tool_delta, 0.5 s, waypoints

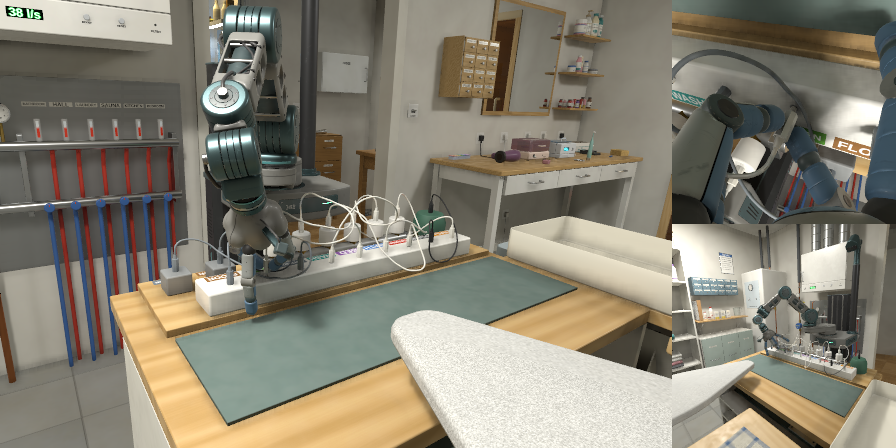R -119 311 793, 10 85 52, -98 0 18, 8, tips 0 -13 156, 98 0 155, 0 14 157, -98 0 156. Base. Camera 1180, 1 28 96, 100 -4 0

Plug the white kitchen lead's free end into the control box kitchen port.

R500500500500500500492t500507497m500489494r499500500 B500500500
